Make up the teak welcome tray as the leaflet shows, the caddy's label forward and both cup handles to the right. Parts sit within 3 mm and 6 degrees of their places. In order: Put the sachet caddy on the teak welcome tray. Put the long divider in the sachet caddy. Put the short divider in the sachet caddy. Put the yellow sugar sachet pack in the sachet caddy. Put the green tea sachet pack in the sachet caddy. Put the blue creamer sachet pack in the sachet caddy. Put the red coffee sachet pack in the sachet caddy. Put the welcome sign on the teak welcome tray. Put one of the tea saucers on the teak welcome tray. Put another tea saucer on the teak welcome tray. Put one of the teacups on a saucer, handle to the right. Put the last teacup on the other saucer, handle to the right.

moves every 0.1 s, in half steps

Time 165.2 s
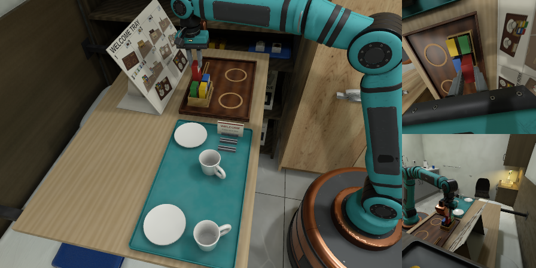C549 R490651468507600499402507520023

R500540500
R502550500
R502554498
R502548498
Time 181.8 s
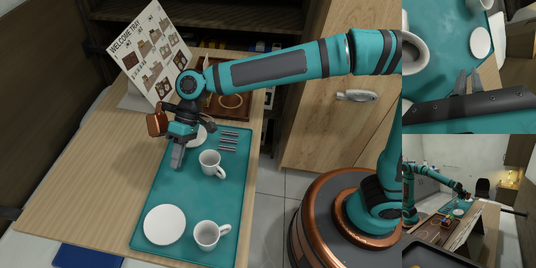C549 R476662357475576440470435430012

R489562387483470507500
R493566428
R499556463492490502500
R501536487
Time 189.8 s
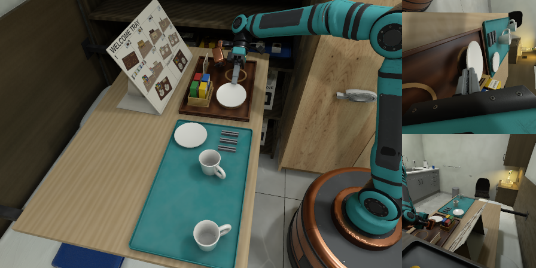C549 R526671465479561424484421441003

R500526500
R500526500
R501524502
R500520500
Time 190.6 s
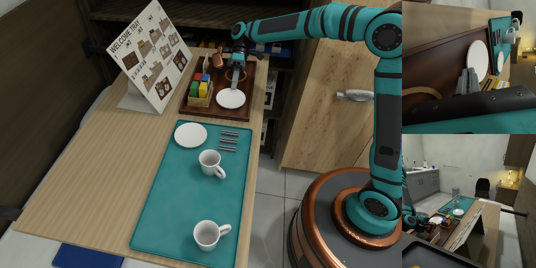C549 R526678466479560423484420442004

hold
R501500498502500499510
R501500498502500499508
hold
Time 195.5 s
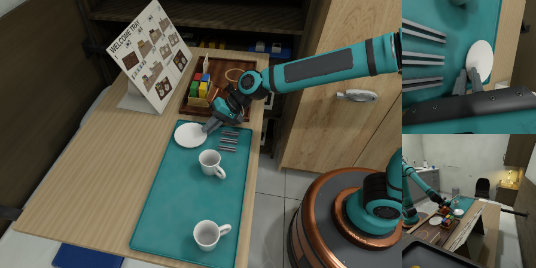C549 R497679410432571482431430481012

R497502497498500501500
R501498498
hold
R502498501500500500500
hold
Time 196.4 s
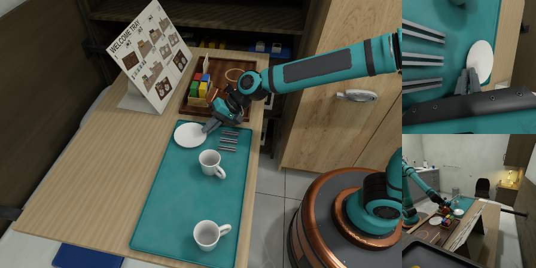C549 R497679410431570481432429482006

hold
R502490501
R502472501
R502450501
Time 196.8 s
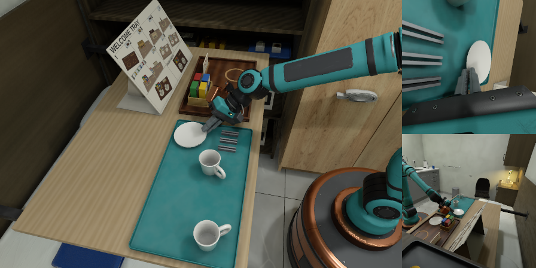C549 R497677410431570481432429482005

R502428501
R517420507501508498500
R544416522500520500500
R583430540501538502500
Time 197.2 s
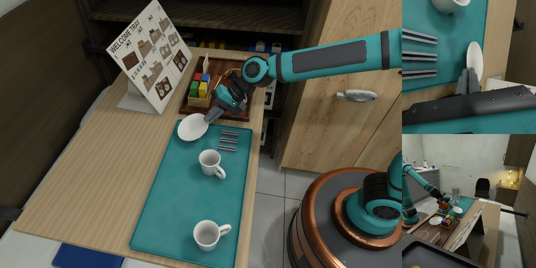C549 R500665412431571485430429486003

R618450559502552502500
R638472575502564502500
R642488591500572502500
R632494608500576502500
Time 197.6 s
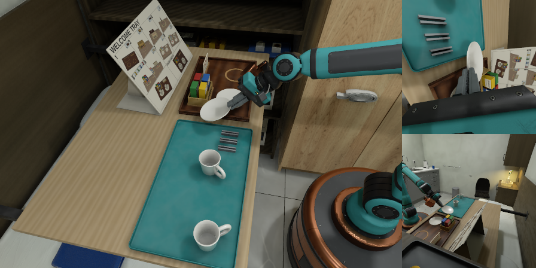C549 R522661425430570510431429511003

R613498621502578500500
R592498633502578500500
R570498645503578501500
R550498658503578501500
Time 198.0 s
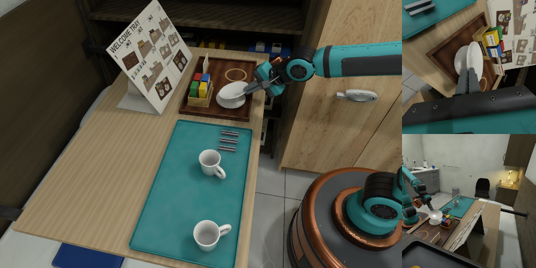C549 R536661446440570539442429539003

R527498668503578501500
R508502671503574500500
R497510667503568500500
R493522645503560503500
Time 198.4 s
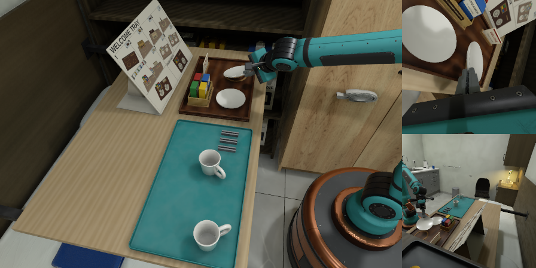C549 R538662473461570559461429559003

R495536602502542501500
R497540559502526501500
R500530525
hold
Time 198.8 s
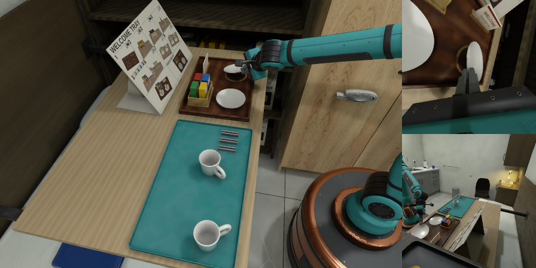C549 R537668483470570565471428563003

hold
hold
hold
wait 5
R497506501
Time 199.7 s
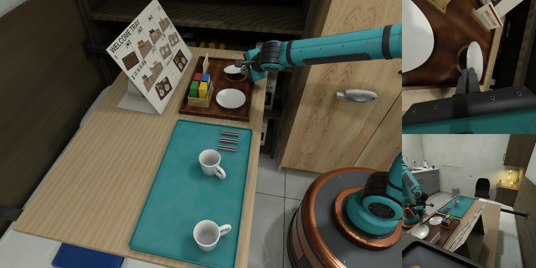C549 R537668483470570565471428564003

R494516504502500501500
R495528502
R498534499
R502534495
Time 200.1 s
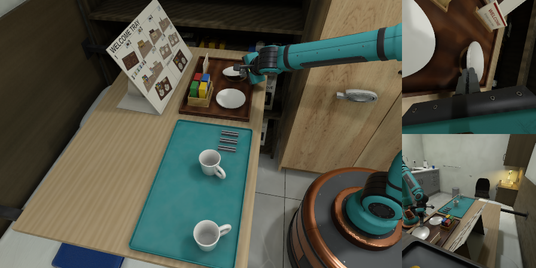C549 R536673484470569566471428563003

R503534493
R502530496
R501524498
hold
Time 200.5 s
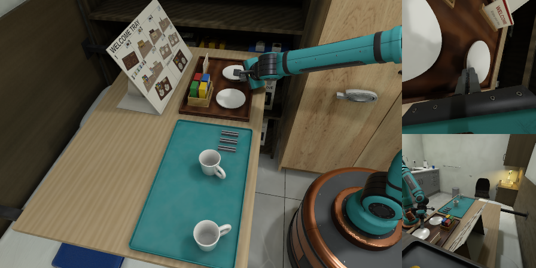C549 R536677483469568566472427562004

hold
hold
hold
R503502499498500499510
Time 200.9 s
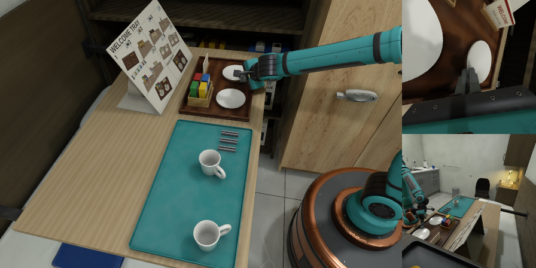C549 R536678483469569566471427562005

R502502501498500499508
hold
hold
hold
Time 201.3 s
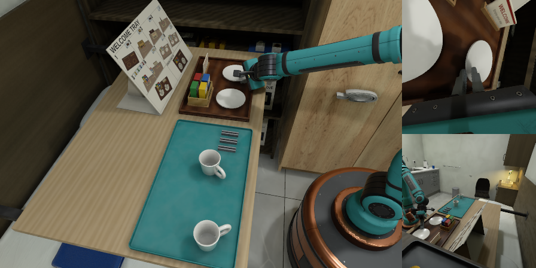C549 R536678483470569566471428563013

hold
R507486490
R508470482
R507442479
R499416478498498499500
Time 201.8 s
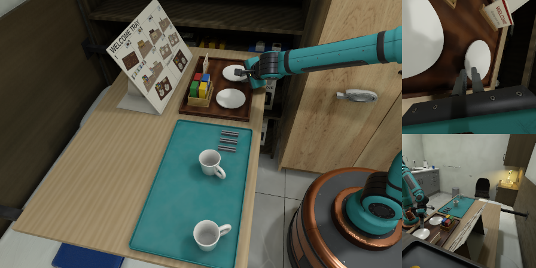C549 R537674482470569566471428563013

R483396461495498497500
R464386435491496496540
R446400404487494494540
R433424380484492492540
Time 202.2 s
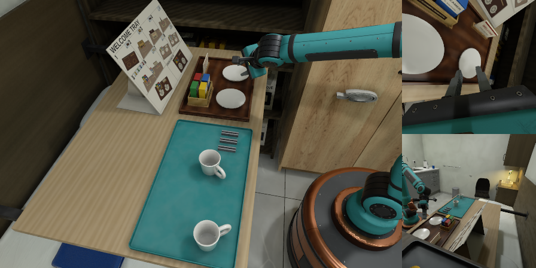C549 R533658473470572562469431565042

R425452366482492491540
R422474356480492490527
R425490347480492490500
R431498342479490489500
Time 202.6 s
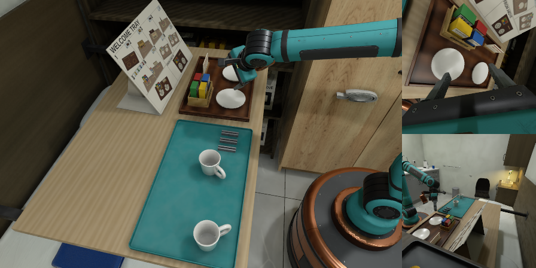C549 R520652451472580553462440570088

R442502337479490489500
R451502336479490488500
R460502332479492488500
R467502332479492488500
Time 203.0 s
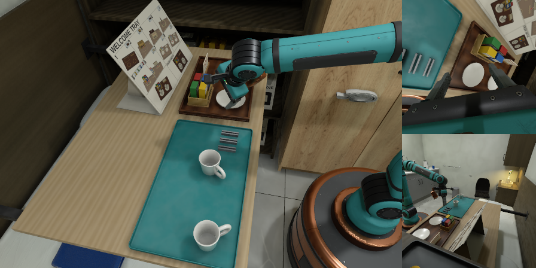C549 R511652424475587543455450574088

R472504329479490488500
R477502328479490489500
R481502329479490489500
R483502329479492489500
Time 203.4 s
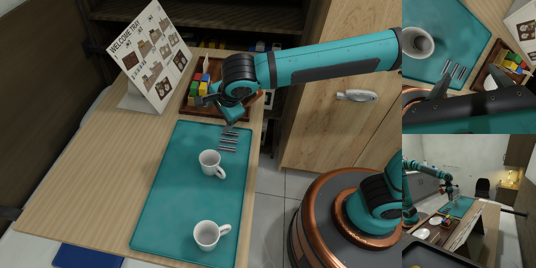C549 R507653397479592532448462577088

R482502329478492485500
R484504329479492485500
R485502330480492486500
R485502329481492486500
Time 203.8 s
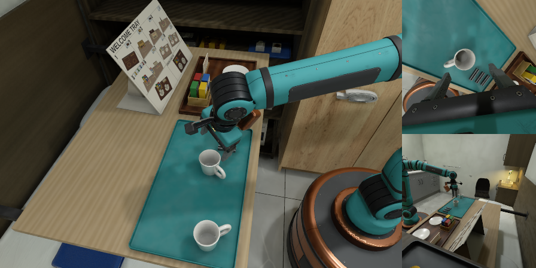C549 R504653369485597521443474578088

R485502328481490486500
R485502328481490486500
R486502329481492485500
R486504332480492487500
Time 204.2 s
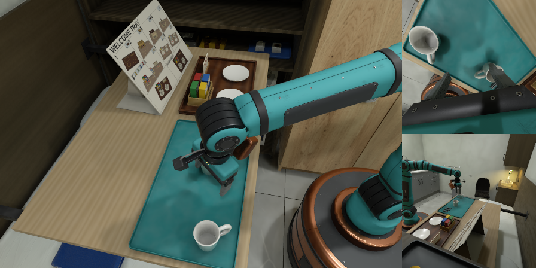C549 R501653341492599511437487577088

R487516342480492486500
R489528360482492487500
R493540401
R496544444
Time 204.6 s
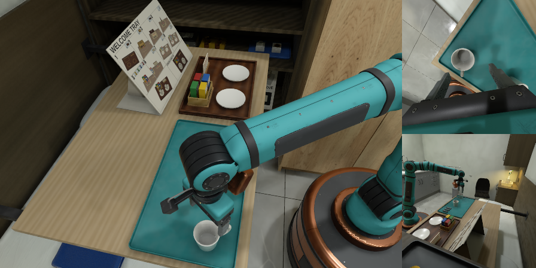C549 R499657318499600502433498574088

R499536477497500497500
R500522494
hold
R501502501
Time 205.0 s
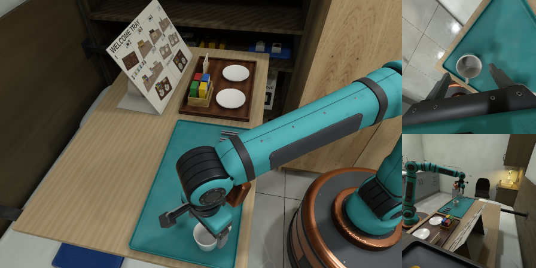C549 R499662315500600501433500574088

hold
hold
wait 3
R504498504
hold
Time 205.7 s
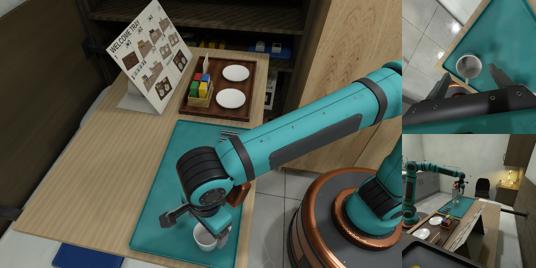C549 R499662315500600500433500574088

hold
R503496503
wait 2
R501510501499498501500
R500526500
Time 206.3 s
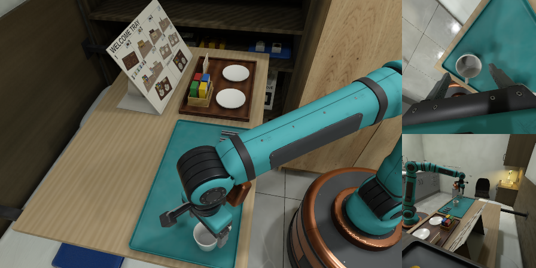C549 R499662315500600500433500574088

R500542500
R500548500500498500500
R501542501
R501532501
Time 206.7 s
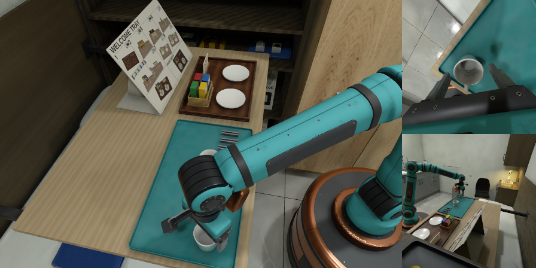C549 R499670315500600500432500574088

hold
R501506501
hold
hold
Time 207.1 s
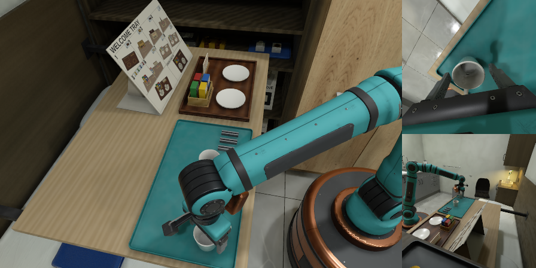C549 R499672315500600500432500573088

hold
R503498500500500500494
hold
hold
R501496501500500500494
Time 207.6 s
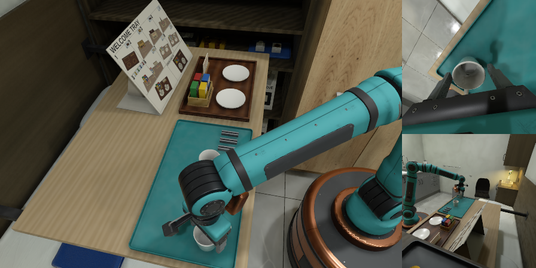C549 R499672315500600500432500573082

hold
R501496501500500500494
hold
R503498503499500501494
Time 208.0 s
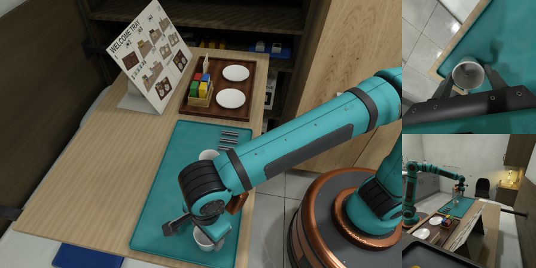C549 R499672315500600500432500573070

hold
R503498503500500500494
hold
hold
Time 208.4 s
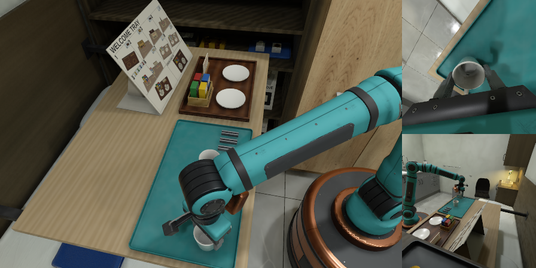C549 R499672315500600500432500573065

R503488500
R501472501
R505444507
R511412515499496501500
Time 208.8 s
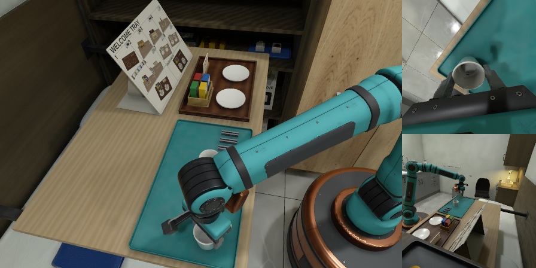C549 R499669315500600500432500573064

R524396539499492501500
R544398571500484500500
R560420602500478500500
R571450624500474500500
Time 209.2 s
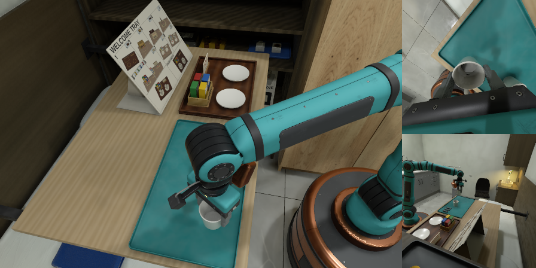C549 R503655322500600500428500570064

R573476637500472500500
R570494645500470500500
R561504651502470499500
R550506654503468500500
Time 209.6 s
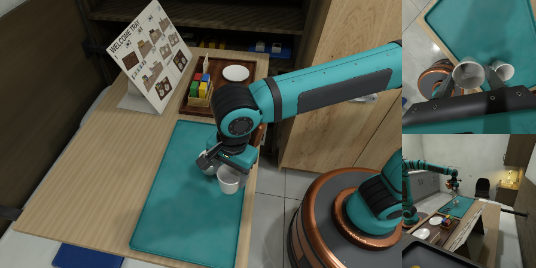C549 R515652347500600499417501555064

R539508656503468501500
R531508659503468501500
R524508662502468499500
R517508663502468499500
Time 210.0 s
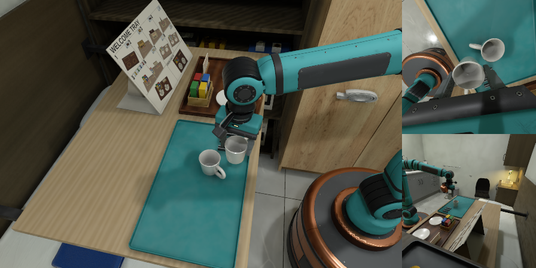C549 R520653373500600499408500539064

R513508662502468499500
R510508663503468501500
R507508664503468501500
R506508664502470499500
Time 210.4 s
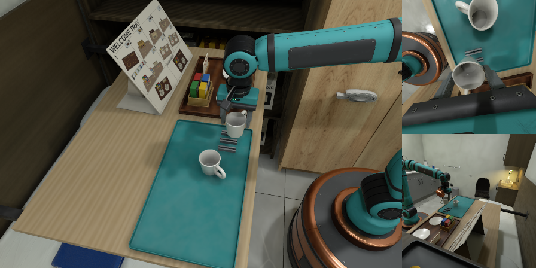C549 R522655399500600499402500522064

R504510663502470500500
R505510664502468500500
R505510663502468500500
R505510664502468500500
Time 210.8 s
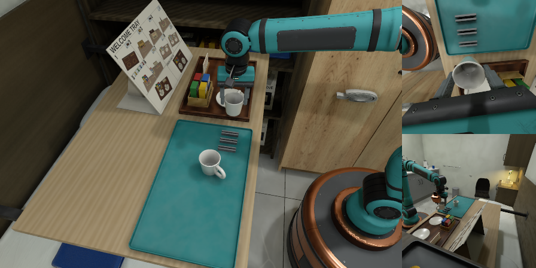C549 R523656425500600499400500505064

R505518658502470500500
R504526646502472500500
R503538614502478500500
R502544574502486500500
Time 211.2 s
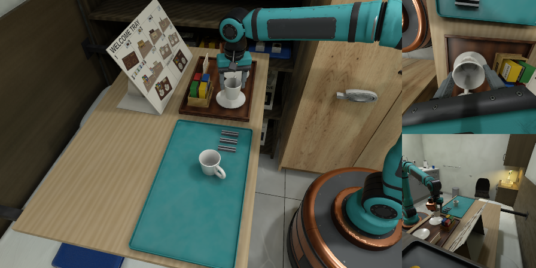C549 R523660446500600499400500490064

R502540536
hold
hold
hold
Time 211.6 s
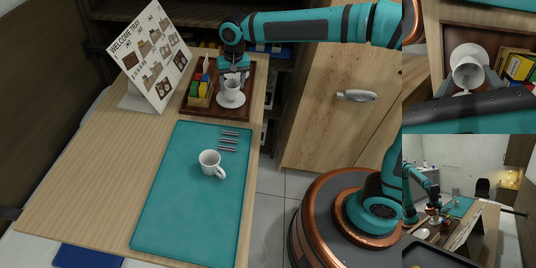C549 R523666453500600500401500486064

hold
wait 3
R501498496
hold
hold
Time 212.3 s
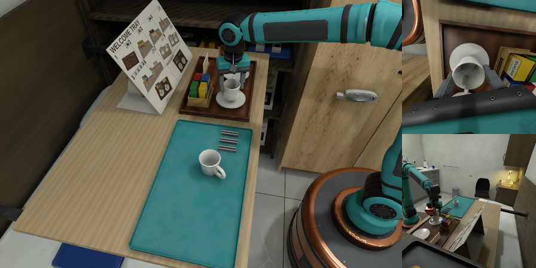C549 R523666453501600500401501486064

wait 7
R500502500500498500500
R500508500502496502500
R500512500
R500514500
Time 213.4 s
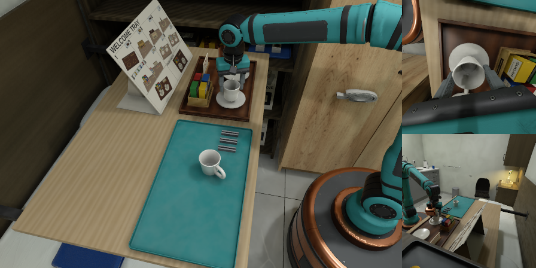C549 R523667453500600501401500485064

R500514498
R500514498
R502508498
hold
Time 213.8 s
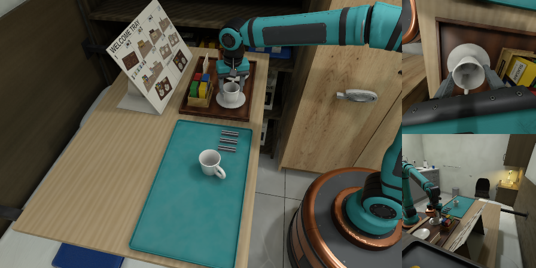C549 R523670453500600501401500484065

hold
hold
R500500500500500500510
hold
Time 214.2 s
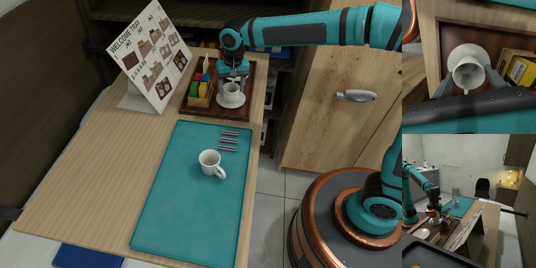C549 R523670453500600501401500484075

hold
hold
R502496498
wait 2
R502482498
R500464498
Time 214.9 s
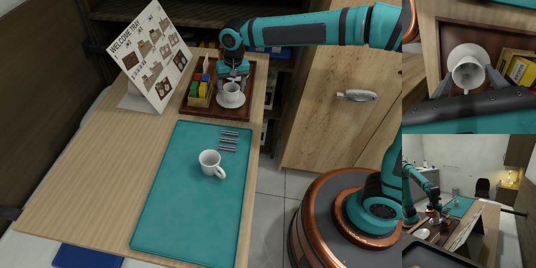C549 R523670453500600501401500484074

R501442494
R498430486500498500500
R491432454500492500500
R479442418500484500513
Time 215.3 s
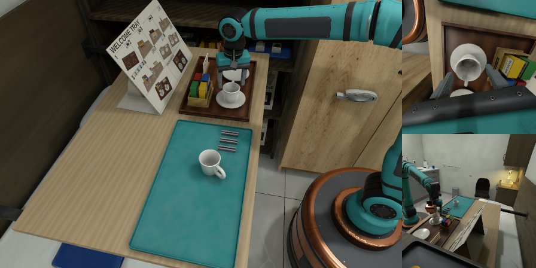C549 R523662452500600501401500484074

R470460381500476500500
R466474363500472500500
R464484354500470500500
R463490351498470499500
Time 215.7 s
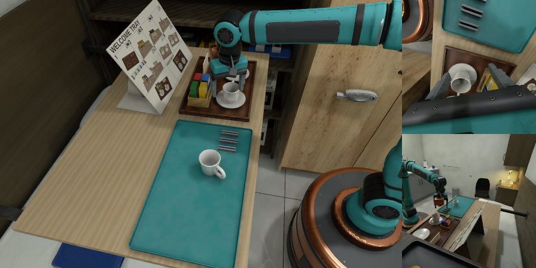C549 R518655434500600501404500471087

R463494349498470499500
R463494347498470499500
R464494348498470499500
R464494348497470501500
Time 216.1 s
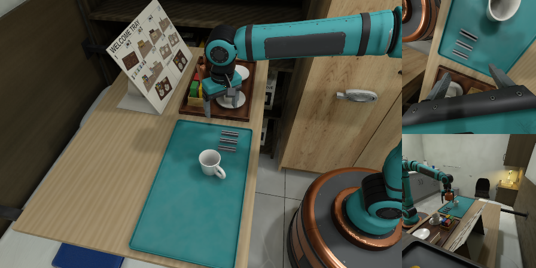C549 R511654407500600501411501453087

R462498349497470501500
R464502352499472502500
R467512362500474500500
R472524380498476499500
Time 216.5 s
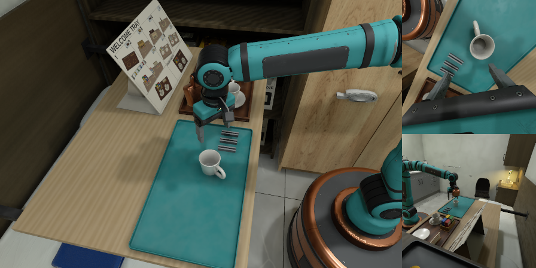C549 R504655383500600501420501440087

R480536417497484500500
R488542454
R497532482
R501520496
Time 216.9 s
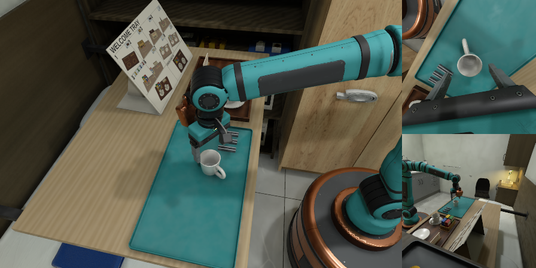C549 R502661373500600500425500434087

hold
R502502501500500500500
hold
hold
hold
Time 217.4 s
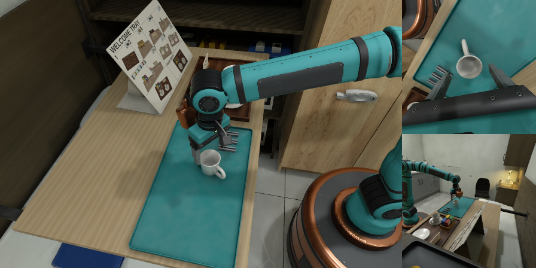C549 R502662373500600500425500434087

R503498500
hold
R504498501
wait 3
R502512501
R500526500
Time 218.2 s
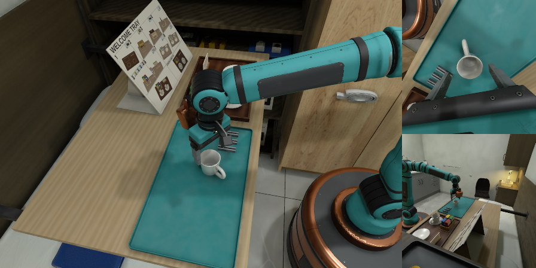C549 R502663373500600500425500434087

R500542500
R501548498
R503542500
R503532500
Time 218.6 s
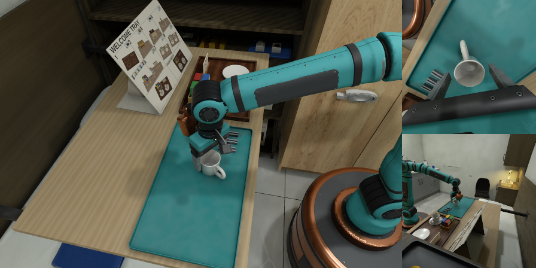C549 R502671373500600500425500434087

hold
R502508501
hold
hold
